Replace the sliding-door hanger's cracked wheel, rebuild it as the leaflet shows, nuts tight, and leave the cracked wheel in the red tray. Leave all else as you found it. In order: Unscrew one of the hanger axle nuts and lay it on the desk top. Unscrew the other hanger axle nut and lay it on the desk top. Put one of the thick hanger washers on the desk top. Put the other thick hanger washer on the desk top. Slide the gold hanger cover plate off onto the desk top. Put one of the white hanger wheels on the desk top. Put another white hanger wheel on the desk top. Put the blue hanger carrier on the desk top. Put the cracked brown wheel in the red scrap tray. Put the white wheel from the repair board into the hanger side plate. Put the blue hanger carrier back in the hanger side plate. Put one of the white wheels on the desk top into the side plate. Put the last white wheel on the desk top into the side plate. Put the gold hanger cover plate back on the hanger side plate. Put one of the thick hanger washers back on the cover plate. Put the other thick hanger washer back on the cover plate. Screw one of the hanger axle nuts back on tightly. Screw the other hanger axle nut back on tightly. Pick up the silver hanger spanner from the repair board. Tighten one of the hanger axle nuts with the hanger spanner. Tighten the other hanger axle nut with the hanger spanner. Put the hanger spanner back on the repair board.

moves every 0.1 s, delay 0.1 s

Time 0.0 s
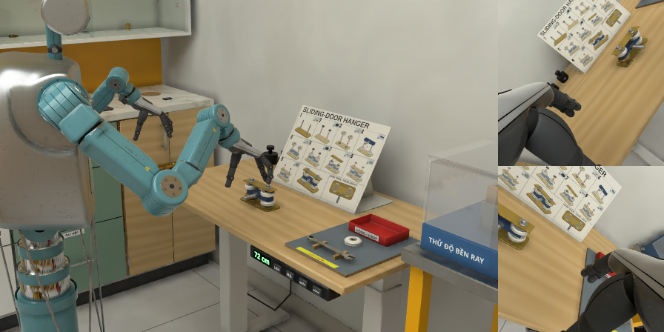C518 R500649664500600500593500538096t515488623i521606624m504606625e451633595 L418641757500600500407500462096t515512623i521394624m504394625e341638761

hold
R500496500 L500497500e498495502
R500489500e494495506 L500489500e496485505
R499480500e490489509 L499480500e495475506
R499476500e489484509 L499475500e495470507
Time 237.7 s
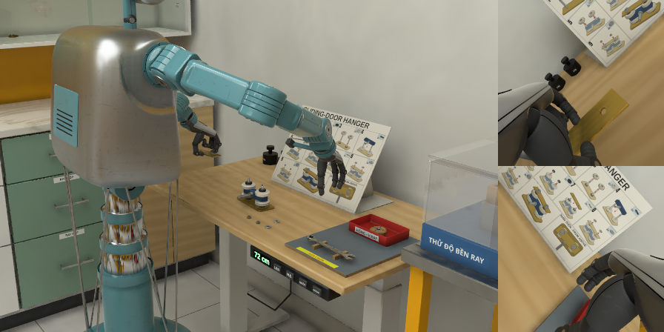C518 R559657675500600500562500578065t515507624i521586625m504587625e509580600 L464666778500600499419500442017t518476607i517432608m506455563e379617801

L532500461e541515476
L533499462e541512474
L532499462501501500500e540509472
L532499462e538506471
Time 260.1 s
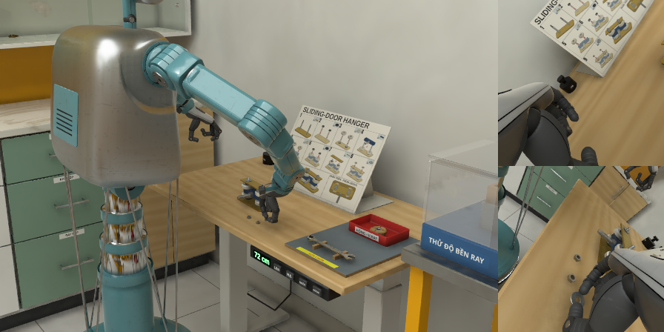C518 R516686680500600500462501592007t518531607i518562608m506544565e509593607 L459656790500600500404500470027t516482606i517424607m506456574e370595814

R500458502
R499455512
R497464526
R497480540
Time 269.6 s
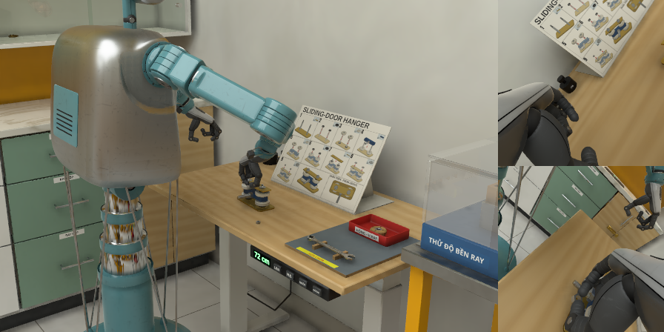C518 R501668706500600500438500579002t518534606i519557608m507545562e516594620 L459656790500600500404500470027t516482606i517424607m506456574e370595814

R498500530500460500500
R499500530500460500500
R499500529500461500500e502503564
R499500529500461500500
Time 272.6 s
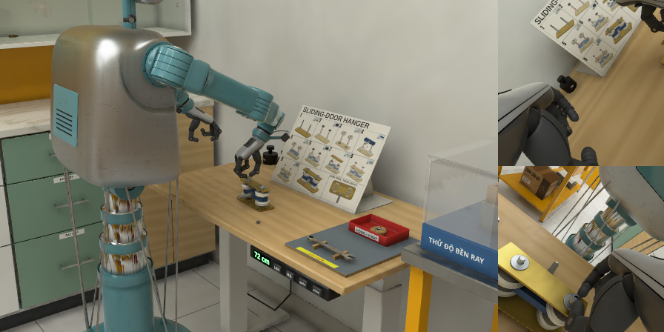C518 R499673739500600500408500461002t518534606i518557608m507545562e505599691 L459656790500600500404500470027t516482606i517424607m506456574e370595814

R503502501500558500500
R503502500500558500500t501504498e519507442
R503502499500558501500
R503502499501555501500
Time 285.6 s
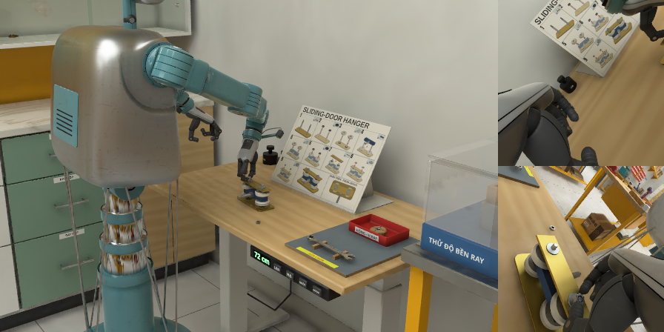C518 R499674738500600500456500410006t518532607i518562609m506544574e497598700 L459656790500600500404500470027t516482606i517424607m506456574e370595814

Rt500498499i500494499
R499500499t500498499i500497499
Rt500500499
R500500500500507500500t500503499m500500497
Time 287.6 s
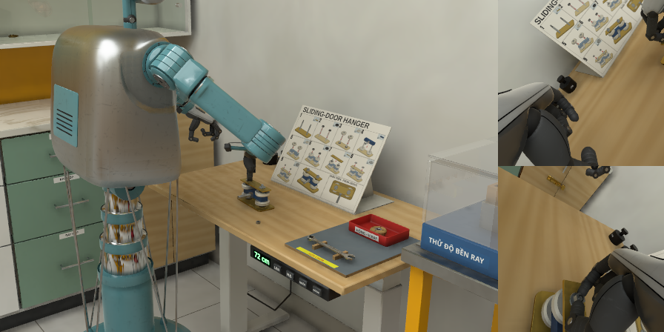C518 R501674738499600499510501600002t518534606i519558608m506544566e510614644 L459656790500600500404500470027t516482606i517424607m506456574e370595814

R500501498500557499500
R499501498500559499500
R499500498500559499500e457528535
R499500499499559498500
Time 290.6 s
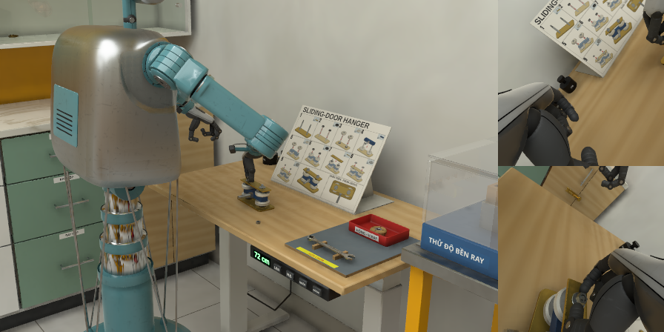C518 R500675738501600499476501597008t517530606i518564608m506543574e514610646 L459656790500600500404500470027t516482606i517424607m506456574e370595814

R499498502500454501500
R498499502500452501500
R498499501500447501500
R498499501500443501500
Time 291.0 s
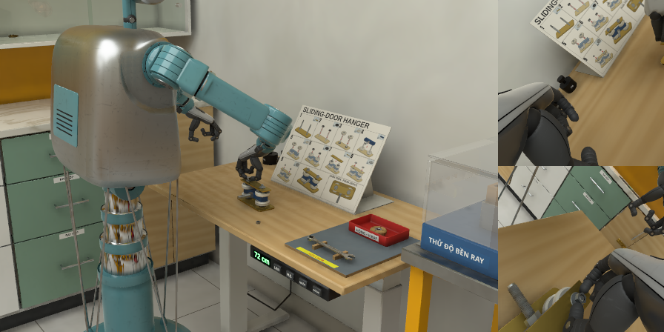C518 R500675738501600500421501561008t517530606i518564608m506543574e515606659 L459656790500600500404500470027t516482606i517424607m506456574e370595814

R497499501500441500500
R497499500500441500500
R499500499499441499500
R499500498499441499500
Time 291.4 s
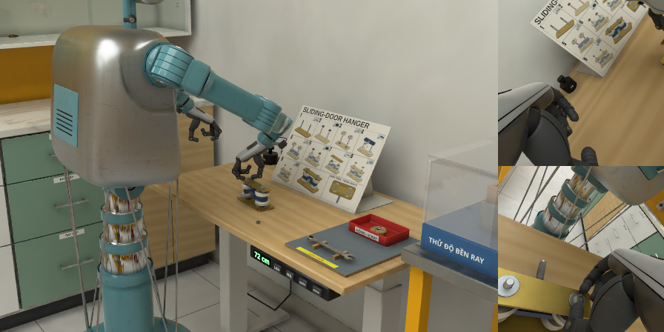C518 R499674739499600501402499481008t517530606i518564608m506543574e508603682 L459656790500600500404500470027t516482606i517424607m506456574e370595814

R499499498499441499500e475488538
R500499499499448499500
R501499499499470498500
R500500500500490499500
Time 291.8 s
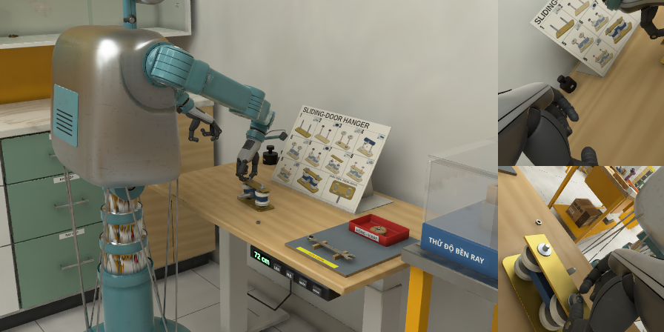C518 R499674738499600500447500415008t517530606i518564608m506543574e498599698 L459656790500600500404500470027t516482606i517424607m506456574e370595814

hold
R500500500500500499500
hold
hold
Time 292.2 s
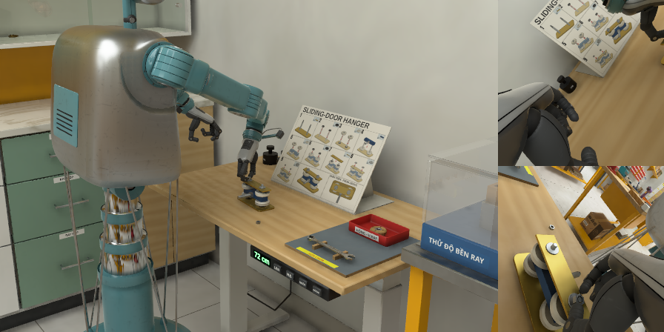C518 R499674738500600500455500411008t517530606i518564608m506543574e498599699 L459656790500600500404500470027t516482606i517424607m506456574e370595814

hold
Rt501501500i500499500
Rt500505500i500495500
hold
Rt500499500i500495500
Ri500495500
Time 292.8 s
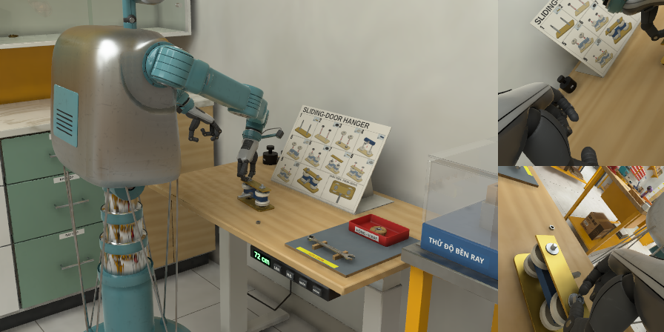C518 R499674738500600500455500411005t517532607i518560608m506543574e498599699 L459656790500600500404500470027t516482606i517424607m506456574e370595814

Ri501495500
Ri501494500
Rt500501500i500499499
Rt500504499i500498498m500500498
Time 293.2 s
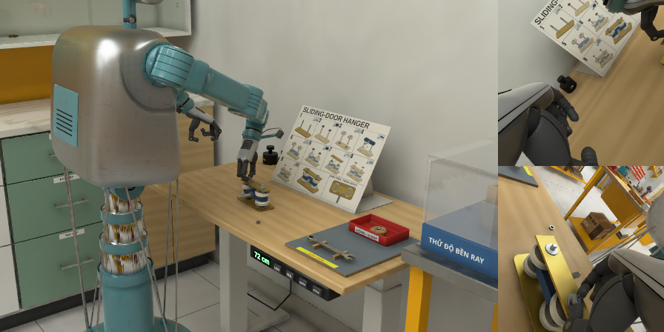C518 R499674738500600500455500411004t517530607i519555609m506543574e498599699 L459656790500600500404500470027t516482606i517424607m506456574e370595814

R501501501500517500500m500500497
R501500502500540500500i501496498m500500497
R501500502500554501500i501496498m500500497
R502501502500558501500m500500497e526507463
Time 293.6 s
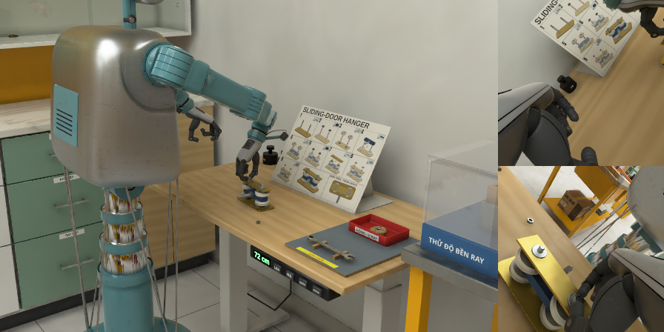C518 R499674738500600500425500433002t517533607i519556608m506543571e500600696 L459656790500600500404500470027t516482606i517424607m506456574e370595814

R502501501500559500500m500500497
R502500501500559500500
R502500500500558501500m500501498
R503501499500558501500e516508441
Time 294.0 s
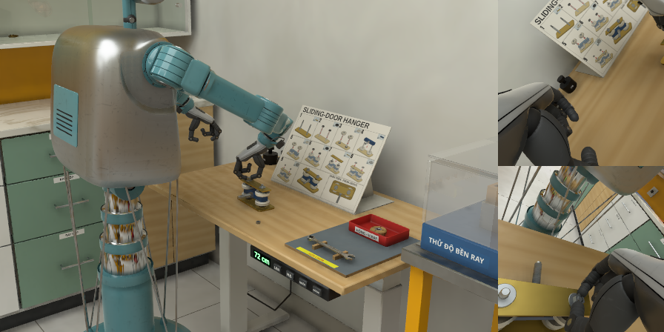C518 R500674739501600499401501513002t517533606i519556608m506543568e511604677 L459656790500600500404500470027t516482606i517424607m506456574e370595814

R503500499500556500500
R502500499501552500500
R501501498501549500500
R501501498501545500500e496507469
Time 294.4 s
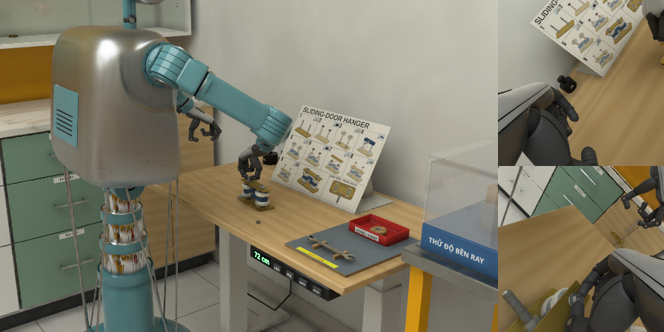C518 R501674739500600499440501580003t517533606i519557608m506544567e516606656 L459656790500600500404500470027t516482606i517424607m506456574e370595814

R500501498501542500500
R500501498500543500500
R500501498500546500500
R500501498500549499500
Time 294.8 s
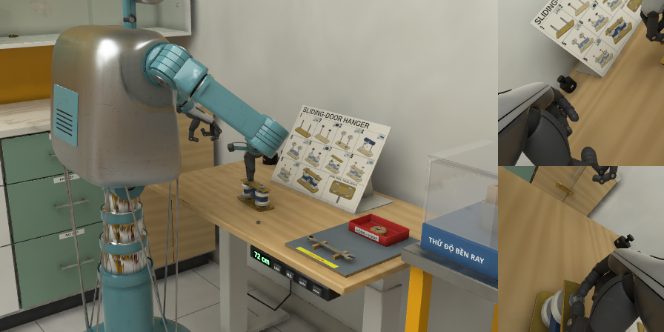C518 R501674738499600499500501600003t517533606i519557608m506544567e513611645 L459656790500600500404500470027t516482606i517424607m506456574e370595814

R499501498500553498500
R499501498500557498500
R499500498500559499500
R499500498500560499500e458527538
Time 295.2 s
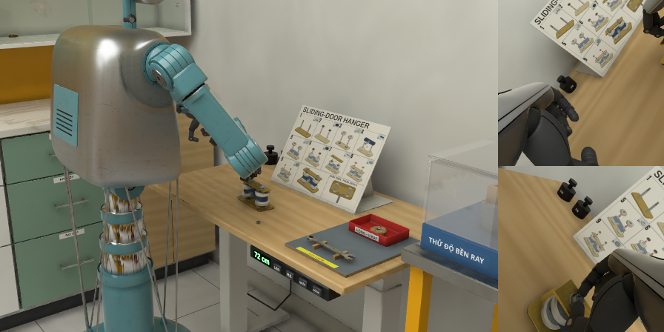C518 R501674738498600500571501570003t517533606i519556608m506544567e499625646 L459656790500600500404500470027t516482606i517424607m506456574e370595814

R498501498499559498500
R498500499498553498500
R498500499498533499500
R498500499499512499500
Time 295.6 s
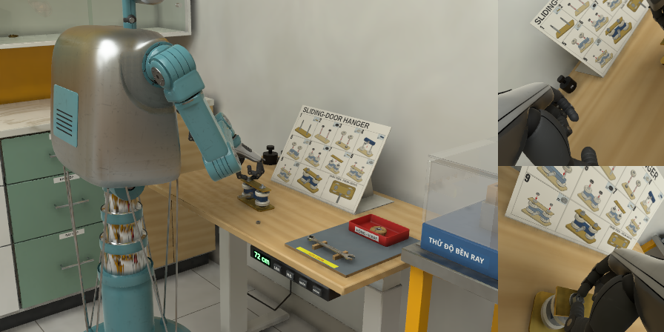C518 R501674737499600500600501499003t517533607i519556608m506544567e482634663 L459656790500600500404500470027t516482606i517424607m506456574e370595814

hold
hold
Ri500497499
Rt500501500i500499500
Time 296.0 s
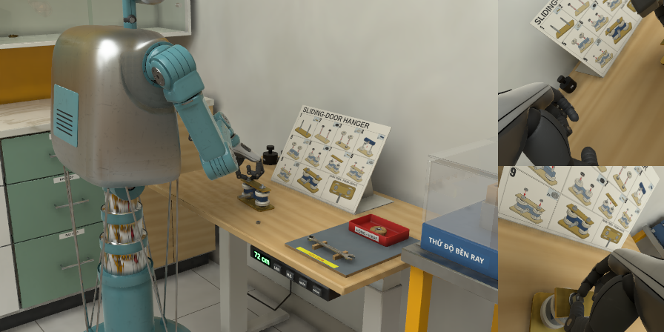C518 R501674737500600500600500494003t517533607i519556608m506544567e479634666 L459656790500600500404500470027t516482606i517424607m506456574e370595814

Rt500499500i500501500
Rt500498500i500501500
Rt500497500i500502500
Rt500497500i500502500
Rt500497500i500504500
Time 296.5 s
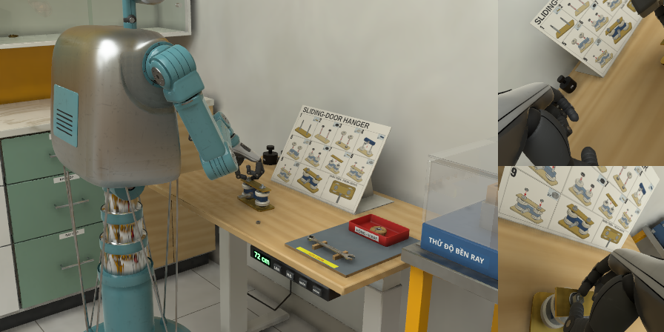C518 R500674737500600500600500494005t517531607i519558608m506544567e479634666 L459656790500600500404500470027t516482606i517424607m506456574e370595814

Rt500499500
Rt500501500
hold
R501500500500495500500
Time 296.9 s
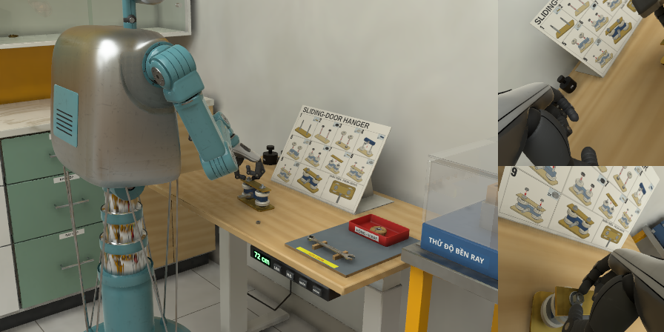C518 R500674737500600500600500494009t517529607i519562608m506544567e479634666 L459656790500600500404500470027t516482606i517424607m506456574e370595814

R502500501500474500500e519496478
R502500502500453500500
R501500501500443501500i499502500m500500502e541483455
R500500501501441501500m500499504
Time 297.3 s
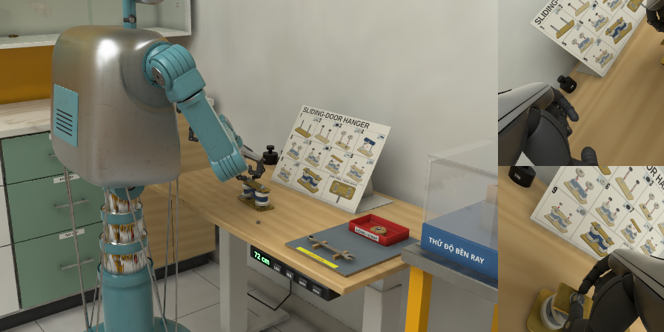C518 R501675738500600499592500539008t518530607i519562608m506544567e486633658 L459656790500600500404500470027t516482606i517424607m506456574e370595814

R500500502501441501500
R500499502501442501500
R500499501501444501500m500500502e540461489
R500499501501447502500m500500503
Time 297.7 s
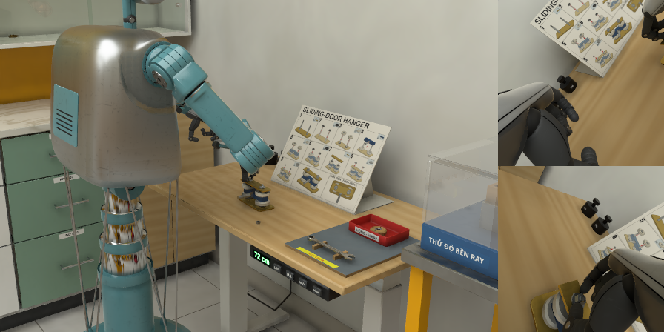C518 R501675738501600499531501595009t518530607i518564608m506543571e503622644 L459656790500600500404500470027t516482606i517424607m506456574e370595814

R501499501500452502500
R501498502501456501500m500500502
R501499502501458501500
R500499502501457501500
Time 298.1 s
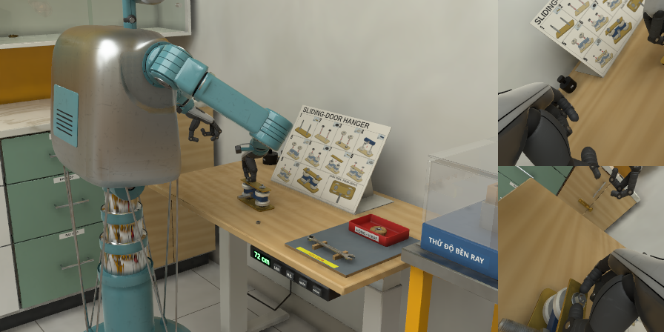C518 R501675738501600499463501593009t517530607i518564608m506543573e516607648 L459656790500600500404500470027t516482606i517424607m506456574e370595814

R498498502500455501500
R498498502500452501500
R498499501500447500500
R498500500500443500500
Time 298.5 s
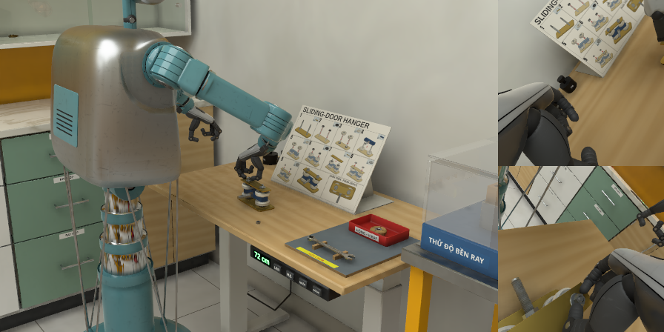C518 R500675739500600500413500549009t517530607i518564608m506543574e516605661 L459656790500600500404500470027t516482606i517424607m506456574e370595814

R498500500500441500500m500500501e481489561
R498499500500441500500
R499499499500441499500
R499500498499441499500
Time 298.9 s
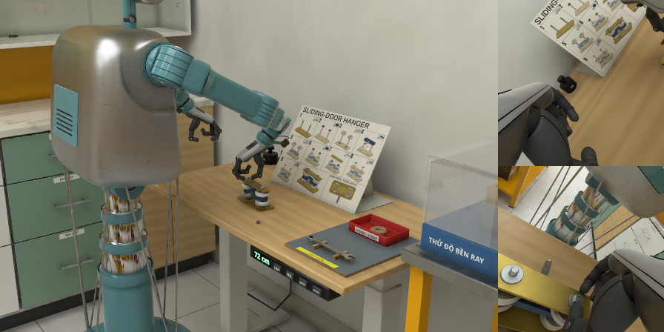C518 R499674739499600501406499466009t517530607i518564608m506543574e508601685 L459656790500600500404500470027t516482606i517424607m506456574e370595814

R500500498499441499500i500499499
R500499499499452499500
R501500499499474498500
hold
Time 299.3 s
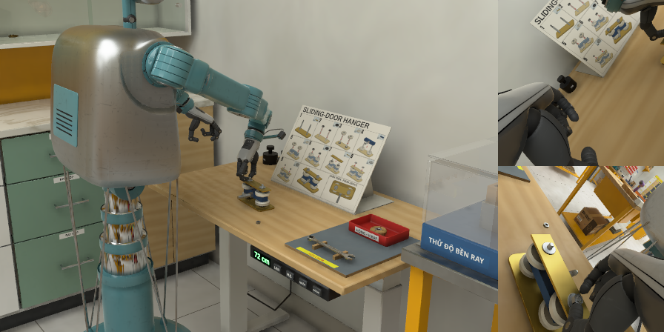C518 R499674738498600500453499412009t517530607i518564608m506543574e497599699 L459656790500600500404500470027t516482606i517424607m506456574e370595814

R501500500500499499500
hold
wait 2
Rt500502500i500498500
Rt500505499i500495500
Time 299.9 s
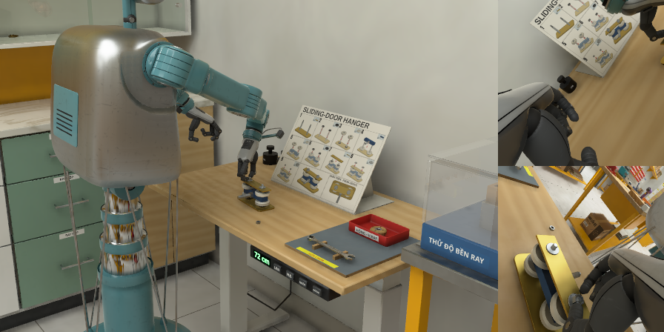C518 R499674738500600500456499410008t517530607i518564608m506543574e497599700 L459656790500600500404500470027t516482606i517424607m506456574e370595814

hold
Rt500502500i501495500
Rt500498500i501495500
Ri500495500
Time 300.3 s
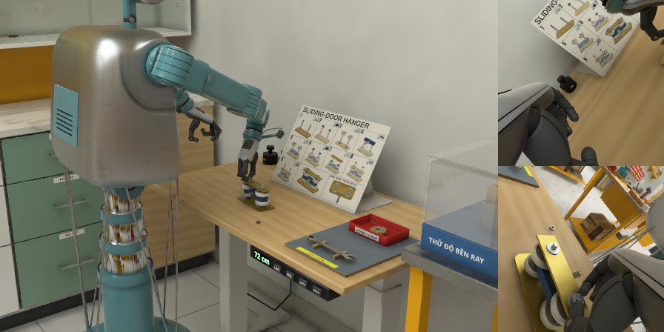C518 R499674738500600500455499410003t517533607i518558608m506543574e497599700 L459656790500600500404500470027t516482606i517424607m506456574e370595814

Rt500500499i500499499
Rt500504498i500499498m500500497
R500501501500503500500t500503499e501496501
R500500501500521500500t500503499i500497499m500500497
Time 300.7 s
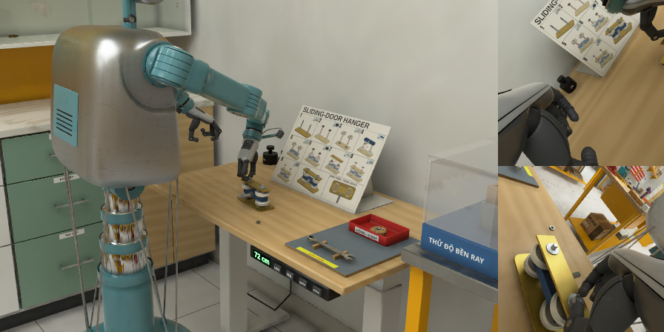C518 R499674738500600500455500411003t517533606i518557607m506543573e497599699 L459656790500600500404500470027t516482606i517424607m506456574e370595814

R500500501500544500500m500500497
R500501500500556500500m500500497
R501501500500558500500m500500497
R501501500500558500500m500500497e529509448
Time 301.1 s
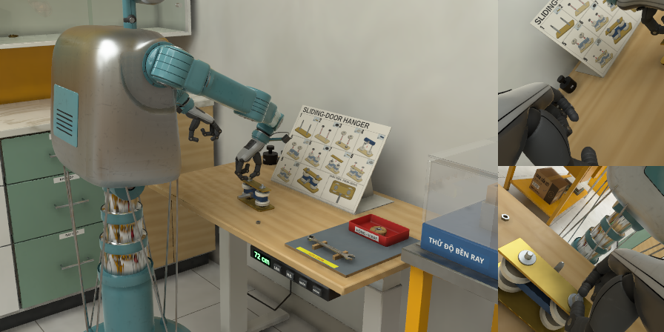C518 R499674739500600500411500455002t517533606i518557608m506543569e503600693 L459656790500600500404500470027t516482606i517424607m506456574e370595814

R501501500500559500500
R502501500501559501500
R502501499501558501500e516507440
R501501498500555500500
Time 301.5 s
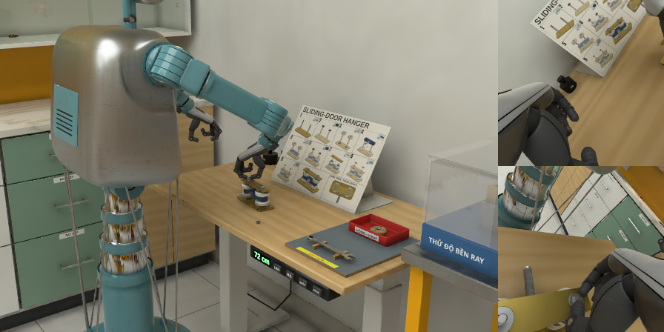C518 R500674739500600500408500538002t517534606i518558608m506543567e514604670 L459656790500600500404500470027t516482606i517424607m506456574e370595814

R501501498500551500500
R500501498501547500500e496511461
R500501498501544500500
R500501498501543500500e487519475
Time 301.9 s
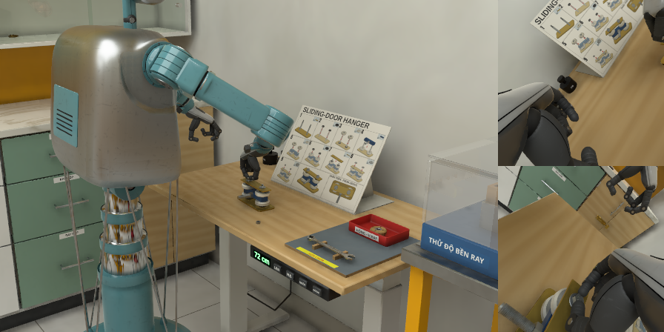C518 R501674739500600499457501590002t517534606i518558608m506543567e516606651 L459656790500600500404500470027t516482606i517424607m506456574e370595814

R499502498500544500500
R499502498500548500500
R499501498500552499500
R499501498500556498500
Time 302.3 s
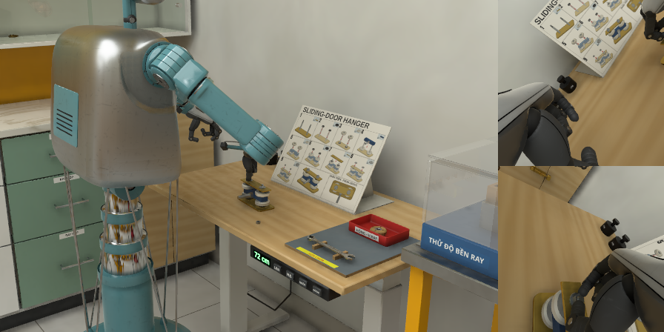C518 R501674738499600499523501597002t517534606i518558609m506543567e509615643 L459656790500600500404500470027t516482606i517424607m506456574e370595814

R499501498500558499500
R499501498500559499500
R499501498499559499500e457524541
R498501499499559498500
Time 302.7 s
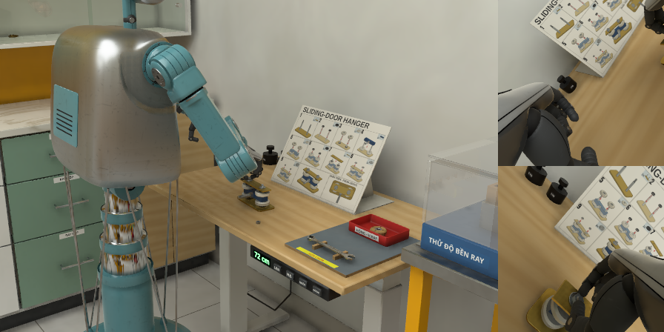C518 R501674737498600501588501547002t517534606i518558608m506543567e492630650 L459656790500600500404500470027t516482606i517424607m506456574e370595814

R498501499499549498500
R498501499499526499500
hold
hold
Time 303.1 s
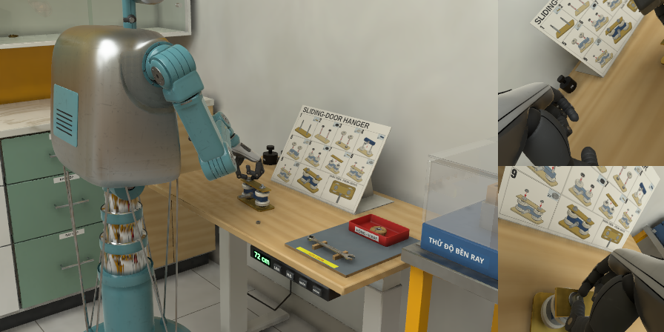C518 R500674737499600501600501494002t517534606i518558608m506543567e479635665 L459656790500600500404500470027t516482606i517424607m506456574e370595814

hold
Rt501500500i500498499
Rt499500500i500499500
Rt500499500i500501500
Rt500498500i500502500
Rt500497500i500503500
Rt500497500i500503500
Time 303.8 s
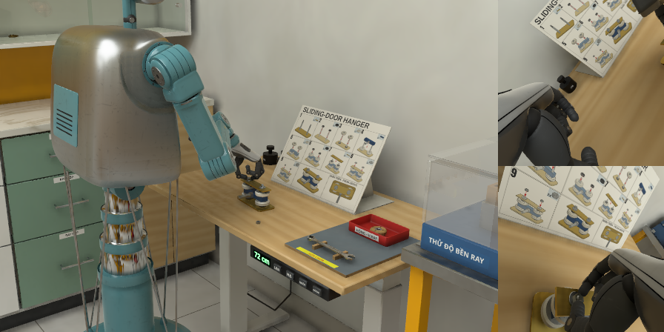C518 R500674737500600500600500494003t517533606i518559608m506543567e478635665 L459656790500600500404500470027t516482606i517424607m506456574e370595814

Ri499504500
hold
R501500500500490500500e510498491
R502500501500467500500t500501500
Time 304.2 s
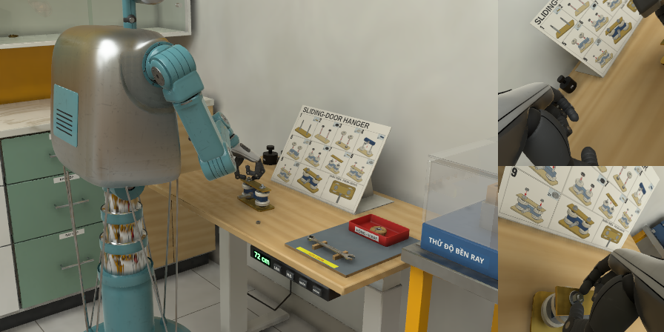C518 R500674737500600500600500494008t517530606i518563608m506543567e478635665 L459656790500600500404500470027t516482606i517424607m506456574e370595814

R502500502500449500500i500501500
R501500501500442500500m500500504e541482456
R500499501501441501500m500500505
R500499502501441501500t500500501m500500506
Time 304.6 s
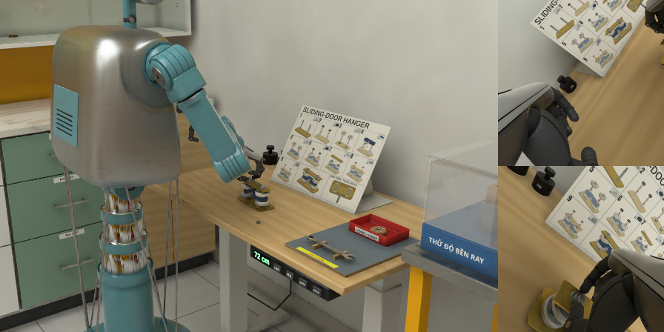C518 R501675737501600499584500554008t518531606i518564608m506543567e491631652 L459656790500600500404500470027t516482606i517424607m506456574e370595814

R500499502501442501500i500499500
R500499502501445501500e539461493
R500499502501448501500m500500501
R501498501500453501500
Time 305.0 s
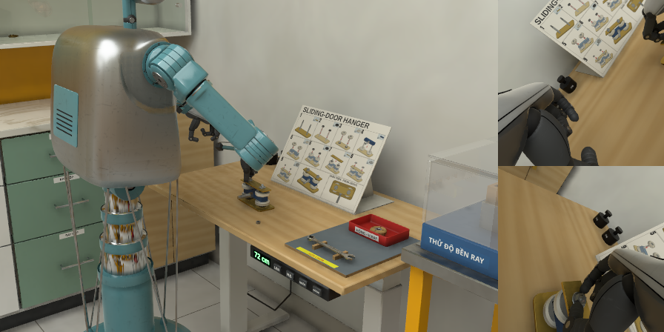C518 R500675738501600499515501599008t518531607i518564608m506543573e508617643 L459656790500600500404500470027t516482606i517424607m506456574e370595814

R501498502500456501500
R501499502500456501500
R499499502501454501500
R498498502501452502500
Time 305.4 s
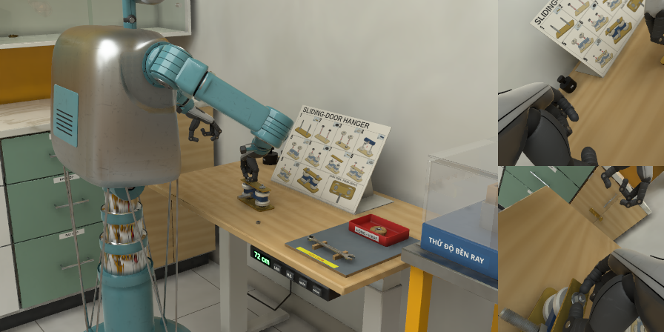C518 R501675738501600499451502587007t518531607i518563608m506543574e517605651 L459656790500600500404500470027t516482606i517424607m506456574e370595814

R498499502500449501500
R498499501500444500500
R498499501500441500500
R498499500500441500500
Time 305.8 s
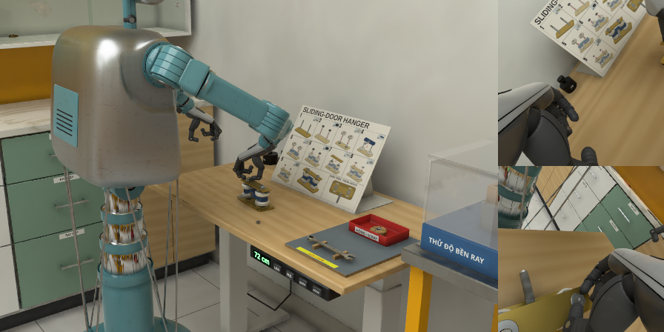C518 R500675739500600500405500530007t518531607i518563608m506543574e514605669 L459656790500600500404500470027t516482606i517424607m506456574e370595814

R498499499499441499500
R498500499499441499500
R499500499499441499500e472488542
R499500499500444499500
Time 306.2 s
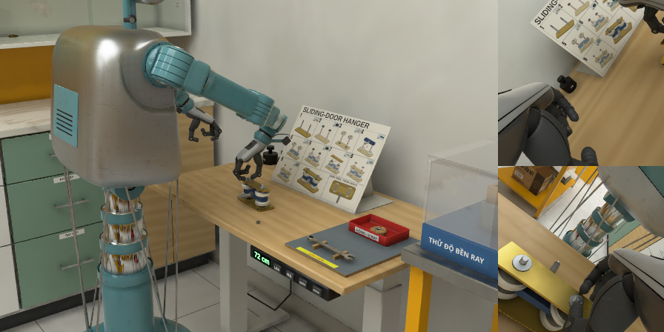C518 R499674738499600501415499447008t518530607i518563608m506543574e503601692 L459656790500600500404500470027t516482606i517424607m506456574e370595814

R501499499500463498500t500500499
R501500499499485499500
hold
hold
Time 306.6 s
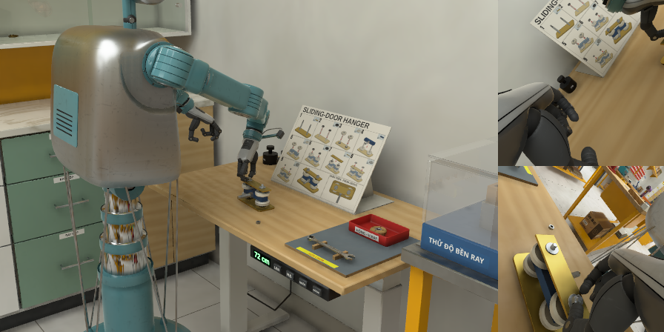C518 R499674738499600500455500411008t518530606i518563608m506543574e498598699 L459656790500600500404500470027t516482606i517424607m506456574e370595814

R500500500500500499500t500502500i500497500
Rt500505500i501495500
Ri501495500
Rt500499500i501495500
